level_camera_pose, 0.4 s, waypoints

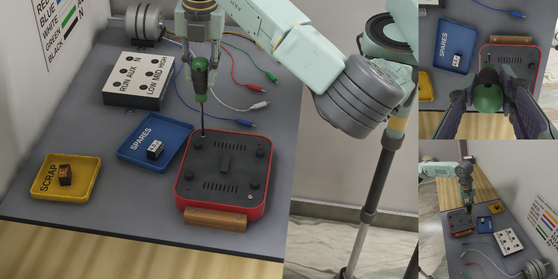R -16 663 902, 0 100 0, 99 0 -16, 31. Base. Camera 886, 0 68 73, 100 0 0
R496666476500600500599500484031 B500500500

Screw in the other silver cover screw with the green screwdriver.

R497666475500600500575500567001
